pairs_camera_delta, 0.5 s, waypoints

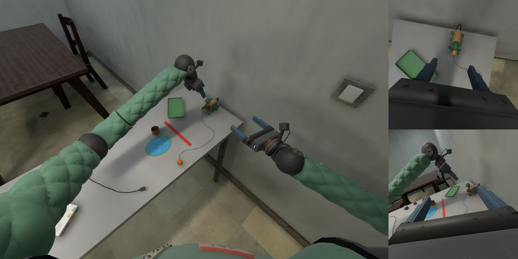R 202 -23 668, -52 -60 60, 85 -32 42, 110. L 24 -203 906, 31 35 88, 63 61 -47, 73. Camera 1550, 0 -65 -76

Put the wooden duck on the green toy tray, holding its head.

R: position x=+0 y=+0 z=-1 rotation rx=+0.1 ry=+0.0 rz=-0.1 | L: position x=+38 y=+0 z=+42 rotation rx=-3.0 ry=-2.6 rz=+2.9 grip=-5
